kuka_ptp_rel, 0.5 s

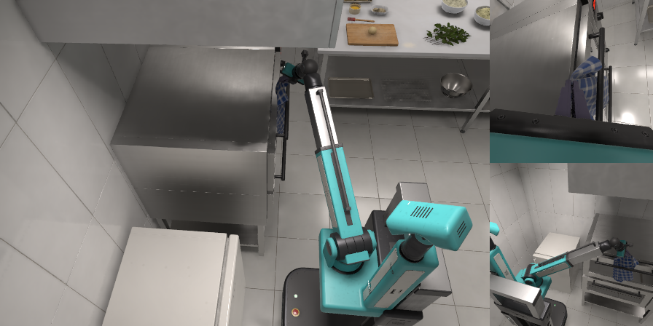R joints 73 118 231 15 -78 30, 357 -776 524, 43 -53 -73, -86 2 -51, 3. Torso joints 695. Camera 350 620 1744, 9 -58 -81, -99 -10 -5

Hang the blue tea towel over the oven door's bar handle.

PTP_REL {A1 7.28, A2 -5.10, A3 -53.2, A4 12.26, A5 6.10, A6 -5.14}
GRIP(5.7)
